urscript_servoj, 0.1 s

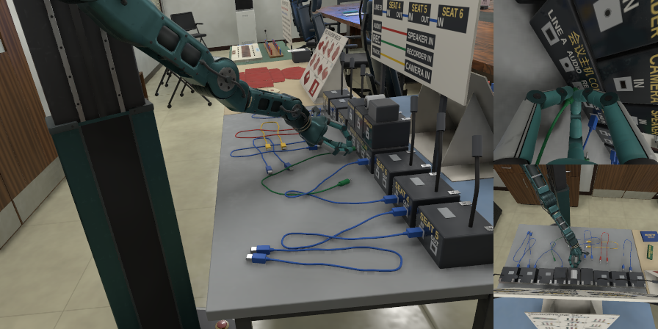R joints -101 41 27 8 -24 74, 37 647 38, 46 72 -51, 84 -18 52, 5, tips 0 -14 152, 3 2 147, -13 7 151. Torso joints 707. Base. Camera 829 -111 508, -80 41 -43, 50 86 -10
servoj([-1.7618, 0.7075, 0.4664, 0.1334, -0.4137, 1.2949])
rq_move(247)
set_thumb([0.000, -0.014, 0.152])
set_index([0.003, 0.002, 0.147])
set_middle([-0.013, 0.007, 0.151])
set_torso([0.707])
set_base([0.000, 0.000, 0.0000])

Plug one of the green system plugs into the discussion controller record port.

servoj([-1.7229, 0.6339, 0.5848, 0.4154, -0.3932, 1.0816])
rq_move(255)
set_thumb([-0.001, -0.004, 0.147])
set_index([0.001, 0.001, 0.145])
set_middle([0.000, -0.002, 0.144])
set_base([0.000, 0.000, -0.0001])
